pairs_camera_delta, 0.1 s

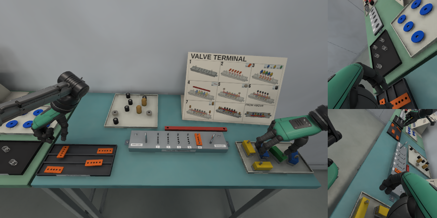R 353 133 500, -3 73 68, -100 -8 3, 68, tips 15 5 124, 24 89 126, 6 89 125, -10 40 66, -21 39 60. L -368 99 539, -3 87 49, 99 -5 16, 24, tips 15 -28 125, 23 -66 125, 6 -67 125, -10 -40 66, -22 -39 60. Base. Camera 535, 4 -73 -68

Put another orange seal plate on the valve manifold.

R: position x=+0 y=+0 z=+0 grip=+1 thumb thumb_x=+0 thumb_y=+0 thumb_z=+0 index index_x=+0 index_y=+0 index_z=+0 middle middle_x=+0 middle_y=+0 middle_z=+0 ring ring_x=+0 ring_y=+0 ring_z=+0 little little_x=+1 little_y=+0 little_z=+0 | L: position x=-1 y=+5 z=+6 rotation rx=+0.0 ry=+0.2 rz=+0.6 thumb thumb_x=+0 thumb_y=+0 thumb_z=+0 index index_x=+0 index_y=+0 index_z=+0 middle middle_x=+0 middle_y=+0 middle_z=+0 ring ring_x=+0 ring_y=+0 ring_z=+1 little little_x=+0 little_y=+0 little_z=+0 | base forward=+0 left=+0 turn_left=+0.0
